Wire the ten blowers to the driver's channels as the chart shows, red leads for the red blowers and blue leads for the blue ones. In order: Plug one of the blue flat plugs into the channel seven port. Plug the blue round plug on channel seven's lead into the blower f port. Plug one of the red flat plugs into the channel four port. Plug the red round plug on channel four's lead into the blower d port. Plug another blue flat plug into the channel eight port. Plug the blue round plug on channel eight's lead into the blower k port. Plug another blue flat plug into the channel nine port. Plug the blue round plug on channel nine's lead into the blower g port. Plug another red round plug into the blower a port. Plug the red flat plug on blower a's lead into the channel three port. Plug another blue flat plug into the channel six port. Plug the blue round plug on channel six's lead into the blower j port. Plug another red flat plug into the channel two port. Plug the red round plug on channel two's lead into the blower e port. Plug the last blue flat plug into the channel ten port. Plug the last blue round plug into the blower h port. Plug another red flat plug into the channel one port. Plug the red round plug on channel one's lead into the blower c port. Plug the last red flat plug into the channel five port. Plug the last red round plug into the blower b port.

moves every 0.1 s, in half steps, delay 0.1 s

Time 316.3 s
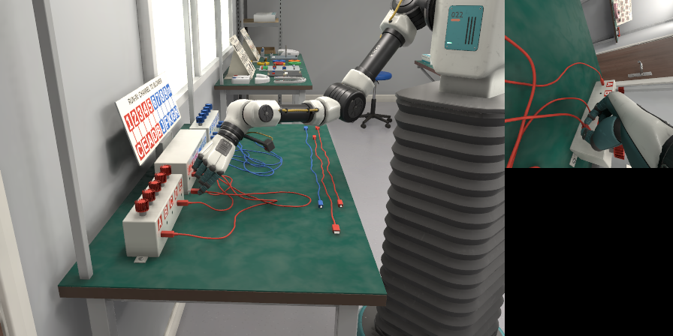C521 R468613511443582505492500400000t515537623i516558624m506545562r490543556l478542551e568569567

R493510505t503516494i503484494
R500500503500500500500t502509497i502490497r500500499
Rt502507498i501492498
Rt501507498
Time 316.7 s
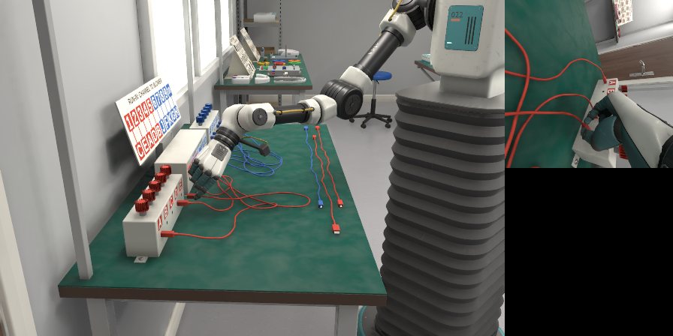C521 R466615512443582504493500400000t515537623i517559625m506545562r490543556l478542551e566567566

hold
hold
R503496503
R505496504
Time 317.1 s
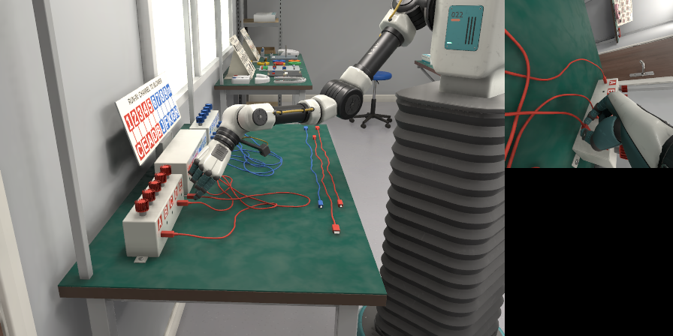C521 R466615512443582504493500400001t515536624i516559625m506545562r490543556l478542550e566567566

hold
R504494501
hold
hold
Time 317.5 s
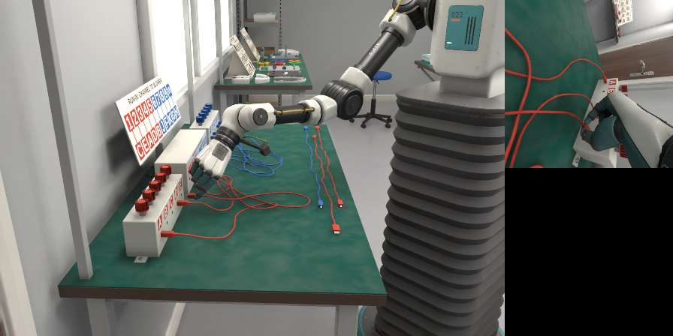C521 R467615512443582504493500400001t515536624i516559625m506545562r490543556l478542550e566567566

R500492500500500497500
R497490500499500494500
R496490502
R499496502
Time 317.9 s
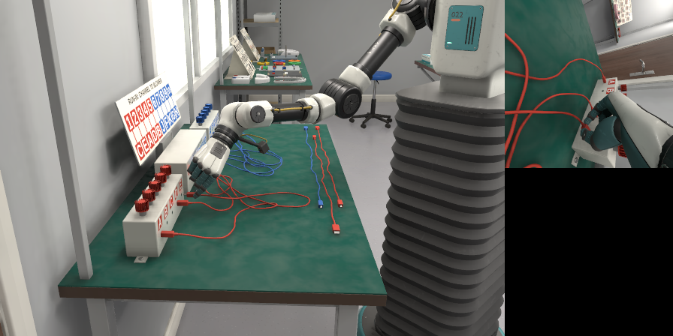C521 R466614512445583504493500400001t515536624i516559625m506545562r490543556l478542550e565566566

R497496500
R496494499
R494494501500498500500
R495496503500496500500
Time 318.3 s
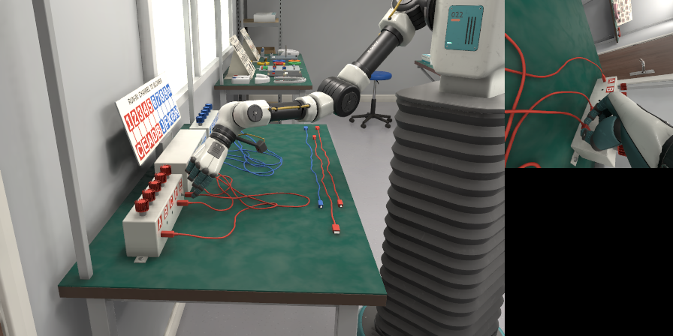C521 R465614512445584504493500400001t515536624i516559625m506545562r490543556l478542550e564565565

hold
R499496502t501510497i501490496
Rt502513496i502488495
Rt502515495i502486494
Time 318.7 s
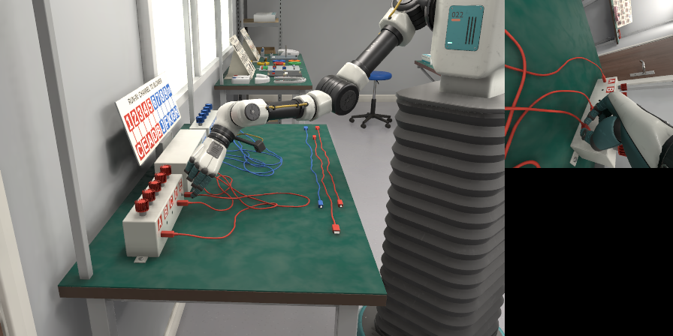C521 R464614512445584503494500400001t516536624i516558625m506545562r490543556l478542550e563564565

R499494502t502520492i503481492m500500501
R496494502t503526488i504475488
R493494502
R492494504500498503500
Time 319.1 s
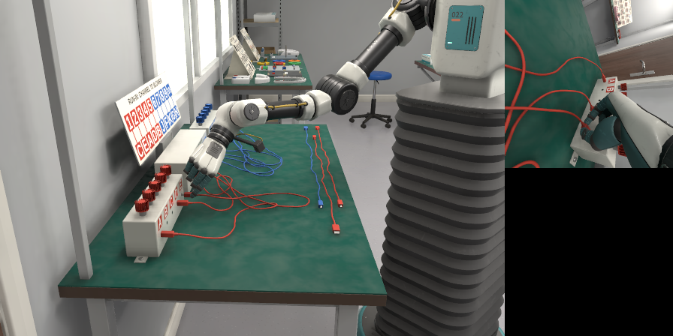C521 R464614512446584503495500400000t516537623i516558624m506545563r490543556l478542550e562563565

R491496505500496503500t502525489
R486496507500494500500
R485494506500494500500
R486494504500498503500
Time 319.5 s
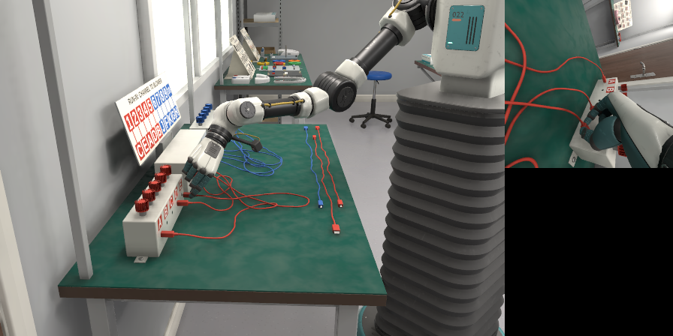C521 R463614513446584501498500400000t518538623i517558624m506545563r490543556l478542550e560561565

R489496504500502503500
R489496504500504503500t499525489i504474488
hold
hold
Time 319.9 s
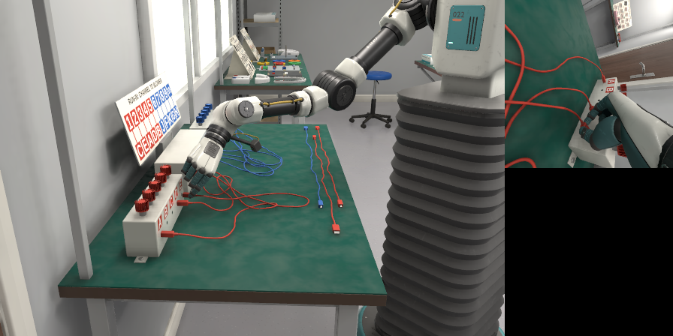C521 R463614512446584501498499400000t519538623i517558624m506545563r490543556l478542550e560560564

hold
R487494510502494501500t498524489
R487494513502488501500
R485492511502490504500
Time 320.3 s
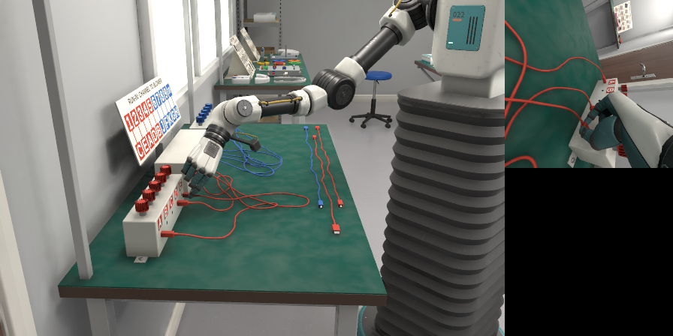C521 R462614513446584499501500400000t519538623i517558625m506545563r490543556l478542550e559560564

R485494508
R488496505
hold
Rt497524490i504473487
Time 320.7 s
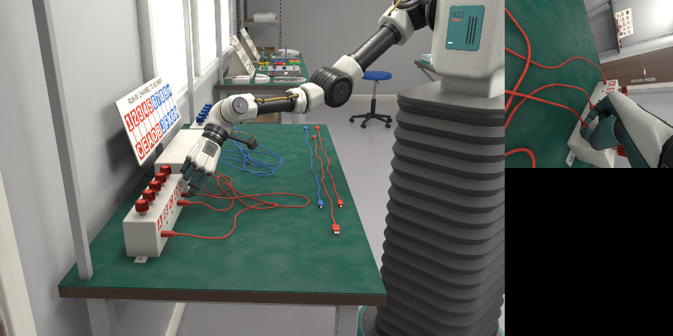C521 R462614513446584498504500400000t518538623i516559625m506545563r490543556l478542550e557558565

hold
R491494505t497521491i504476489
R499496504500500500500t495516493i502480491m500500499
R506496499t496511496i501486495
R504496501t500504499i502495499m501500500
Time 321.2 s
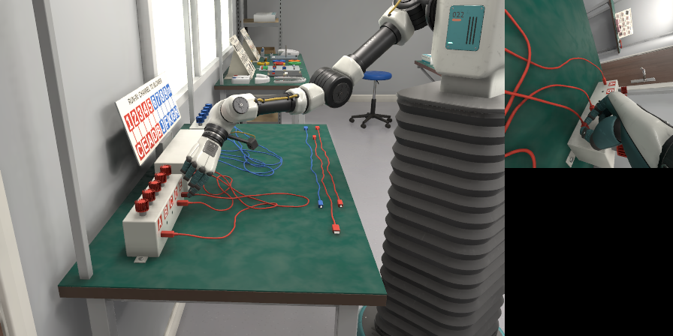C521 R462614513446584497505500400000t517538623i516559625m506545563r490543556l478542550e558558565

R504496501t501500500i501501500m500500501
Rt501498500i501503500
Rt501498500
hold
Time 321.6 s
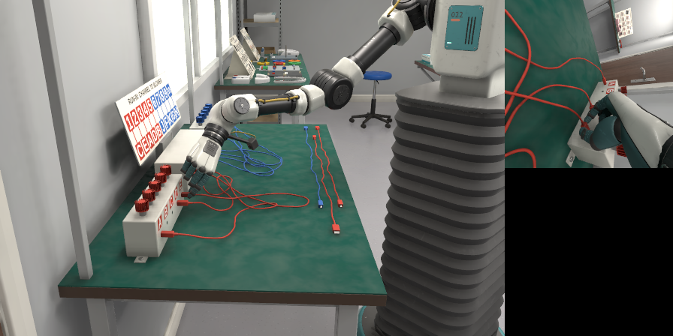C521 R462614513446584498504500400002t518536624i517562625m506545563r490543556l478542550e558559566

hold
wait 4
R504494498t499497500i500499500m500499502r500499502l500499501
Rt498496500i499500500m500499505r500499504l500499503
Rt497496500m500500506r500498507l501498506
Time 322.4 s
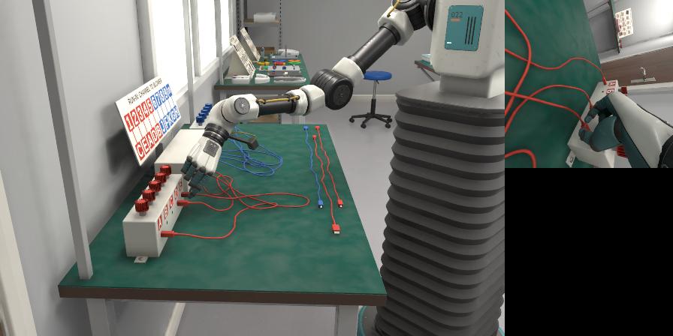C521 R462614513446584498504500400004t518534624i517562625m506545564r490542557l478541551e559560566

Rm500500504l500500504
R503496500i499501500m500500502r500500503l500500502
R504490501m500500502r500500502l500500502
R508480499m500500502r500499503
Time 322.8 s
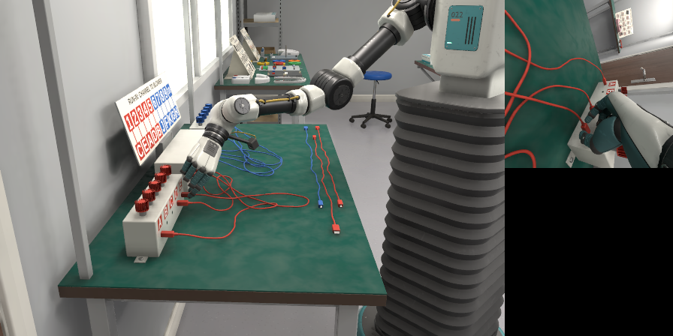C521 R462614513446584498504500400007t516531624i516563625m506544569r490541563l478540556e559560566

R516468506500502500500m500500502
R528456513500506500500m500500502r500500502l500500502
R542456530500516500500t499497500i499502500m500500502
R559466552500526500500m500500502
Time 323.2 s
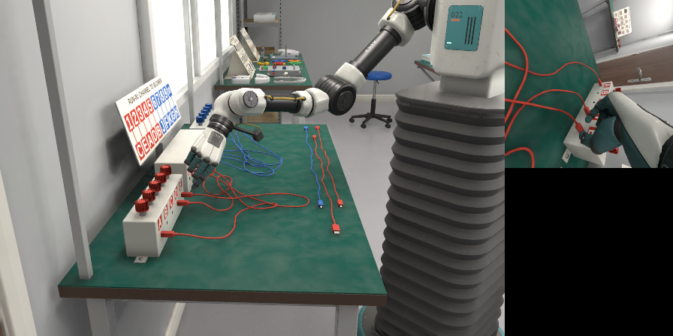C521 R466607515446584499501500400008t516531624i516564625m506544572r490540566l478540558e562564569

R570476566500532500500l501500501
R572486573500536500500m500499501
R572494576500540500500m500499501l501499501
R571498577501540498500
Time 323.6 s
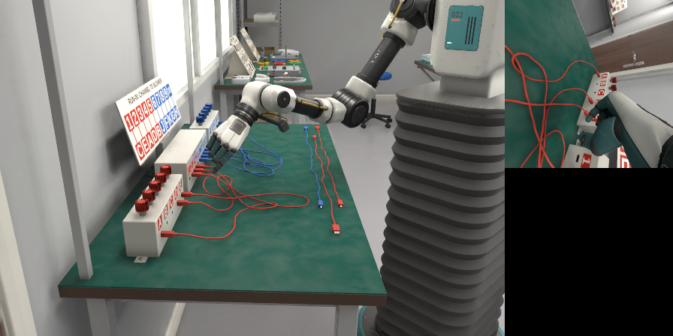C521 R480603530447584512477499403011t515528624i515565625m506544574r490540566l479540559e575577583

R570500579501540498500
R568502578500540500500
R570502579502540501500
R568502578503540500500
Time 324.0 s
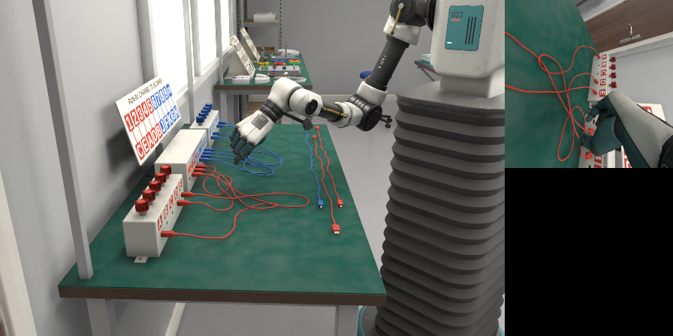C521 R495604547453584526450499413011t515528624i515565625m507543574r490540566l479539560e589584596

R568504578501540498500
R567504579501540498500
R567502579501540498500
R567502579500540500500
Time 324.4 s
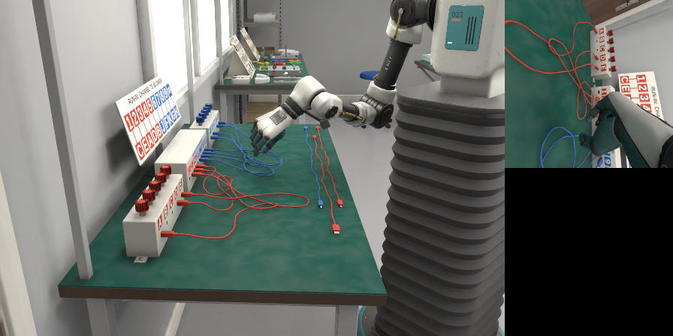C521 R510604564463585539427500431011t515528624i515565625m507543574r490540566l479539560e602586608

R567504579502538501500
R567504579503540500500
R567504576501540498500
R567504579501540498500
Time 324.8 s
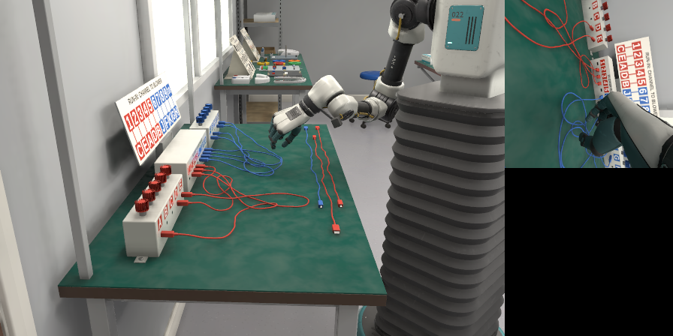C521 R524605582475585547411499455011t515528624i515565625m507543574r490540566l479539560e613583621

R565502578501540498500
R564502579501540498500
R562504575501538498500
R562504573501536498500
